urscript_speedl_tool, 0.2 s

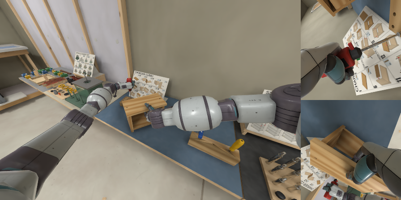R -29 481 555, -40 -1 92, 1 100 2, 11, tips 23 40 153, 28 72 154, 6 72 154. L -179 470 936, 32 6 95, -94 11 31, 0, tips 13 -56 140, 27 -38 131, 8 -44 97. Base. Head 18 37. Camera 1449, 0 60 80, 100 0 0

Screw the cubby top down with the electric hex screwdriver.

speedl(in_tool([0.000, 0.000, 0.000, 0.00, 0.00, 0.00]), a=5) # right
rq_move(255) # right
set_thumb([-0.006, 0.001, 0.000]) # right
set_index([0.000, 0.000, 0.000]) # right
set_middle([0.000, 0.000, 0.000]) # right
speedl(in_tool([0.007, 0.005, 0.001, 0.00, 0.00, 0.00]), a=5) # left
rq_move(255) # left
set_thumb([0.000, 0.000, 0.000]) # left
set_index([0.000, 0.000, 0.000]) # left
set_middle([0.000, 0.000, 0.000]) # left
set_base([0.000, 0.000, 0.00])
set_head([0.00, 0.00])
